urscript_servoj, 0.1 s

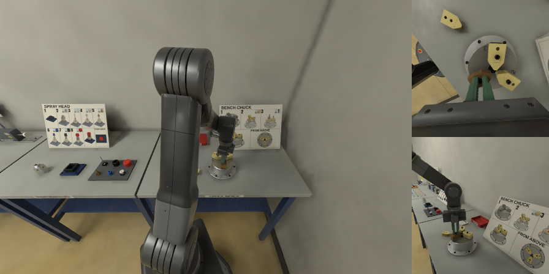R joints 40 32 97 0 51 96, 350 -333 971, 0 0 -100, 69 -72 0, 8. Torso joints 489. Base. Camera -90 -36 1543, 72 -32 -62, -40 -92 0
servoj([0.7048, 0.5608, 1.6877, -0.0028, 0.8916, 1.6734])
rq_move(236)
set_torso([0.489])
set_base([0.000, 0.000, 0.0000])

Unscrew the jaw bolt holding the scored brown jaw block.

servoj([0.7087, 0.5622, 1.6820, 0.0076, 0.9007, 1.1744])
rq_move(255)
set_base([0.000, 0.000, -0.0001])
